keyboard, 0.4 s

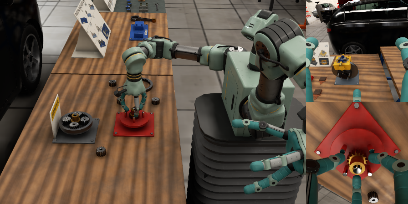R -64 854 1268, 0 100 0, -25 0 97, 49, tips 0 -33 147, 28 16 147, -28 16 146. L 201 492 555, -98 19 -5, -13 -44 89, 142, tips 0 82 147, 71 -41 147, -71 -41 147. Base. Camera 1793, 1 54 84, 100 -2 0

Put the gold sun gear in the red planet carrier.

R> a15 r36 s22 k6 e2 j2 z2 thumb 0 1 0
